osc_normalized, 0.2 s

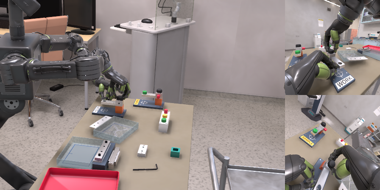R 482 -19 94, 0 1 -100, 98 -18 0, 20, tips 1 32 121, 26 63 125, 8 71 126, -9 41 56, -22 41 51. L 419 26 49, -7 -77 -64, -84 39 -38, 0, tips 15 -41 124, 24 -49 125, 6 -50 125, -10 -41 60, -21 -40 55. Base. Camera 391 -1674 759, 11 92 -37, 99 -10 5

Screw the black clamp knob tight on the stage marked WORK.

[-0.001, -0.003, 0.001, 0.000, 0.000, 0.000, 0.17, 0.040, -0.066, 0.011, -0.001, 0.059, 0.000, -0.008, 0.049, -0.005, 0.000, -0.012, 0.020, 0.005, -0.005, 0.014, -0.001, -0.004, 0.000, 0.000, 0.000, 0.000, 0.99, 0.000, 0.000, 0.000, 0.000, 0.000, 0.000, 0.000, 0.000, 0.000, 0.000, 0.000, 0.000, 0.000, 0.000, 0.000, 0.001, -0.001, -0.002]
